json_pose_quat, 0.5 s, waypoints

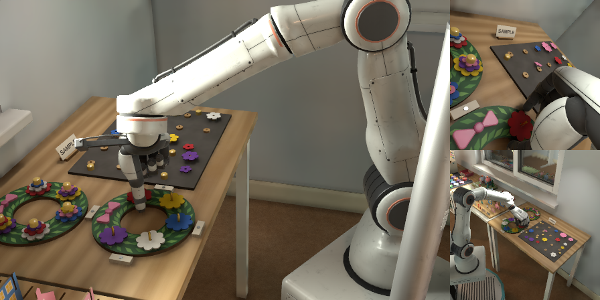R 520 285 24, 0 0 -100, 87 -49 0, 41, tips 22 24 177, 21 110 178, 9 62 102, -14 58 90, -31 56 81. Base. Camera -297 754 683, 64 -57 -52, -67 -74 -2
{"arm": {"position": [0.520, 0.285, 0.024], "rotation": [0.001, 0.863, 0.505, 0.002], "gripper": 0.041, "thumb": [0.022, 0.024, 0.177], "index": [0.021, 0.110, 0.178], "middle": [0.009, 0.062, 0.102], "ring": [-0.014, 0.058, 0.090], "little": [-0.031, 0.056, 0.081]}, "base": [0.000, 0.000, 0.000]}

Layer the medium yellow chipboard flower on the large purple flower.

{"arm": {"position": [0.527, 0.276, 0.041], "index": [0.021, 0.109, 0.178], "middle": [0.009, 0.062, 0.105], "ring": [-0.014, 0.058, 0.093], "little": [-0.030, 0.056, 0.085]}}
